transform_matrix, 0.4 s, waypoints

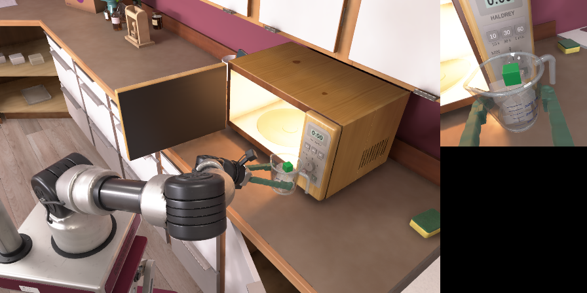R 277 -506 134, 52 -74 -43, -82 -58 1, 82. Camera -576 -457 885, 79 12 -61, 16 -99 0
matrix: 0.250 -0.817 0.520 0.277 -0.344 -0.577 -0.741 -0.506 0.905 0.006 -0.425 0.134; gripper: 0.082

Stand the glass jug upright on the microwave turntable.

matrix: 0.269 -0.773 0.574 0.356 -0.326 -0.634 -0.701 -0.433 0.906 0.001 -0.423 0.134; gripper: 0.073
